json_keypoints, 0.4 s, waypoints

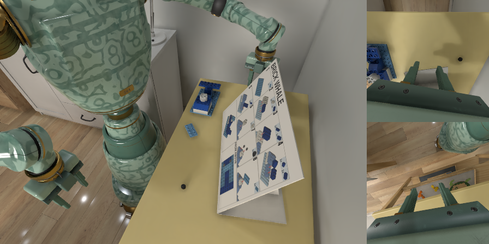R 347 -314 130, 1 -1 -100, -34 94 -1, 55. L 436 412 101, 2 -9 -100, 97 23 0, 43. Base. Camera 741 -243 646, -52 43 -74, 70 71 -7
{"right": {"points": [346.3, -313.0, 249.7, 359.9, -348.7, 130.0, 334.4, -278.7, 129.4]}, "left": {"points": [433.9, 422.9, 220.4, 466.6, 419.7, 100.7, 405.0, 405.2, 101.1]}, "base": [0.0, 0.0, 0.000]}

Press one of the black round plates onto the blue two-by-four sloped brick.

{"right": {"points": [346.4, -313.2, 249.5, 359.9, -348.6, 129.8, 334.3, -278.7, 129.3]}, "left": {"points": [528.7, 460.6, 201.4, 562.1, 456.4, 82.0, 500.2, 443.6, 81.8]}}
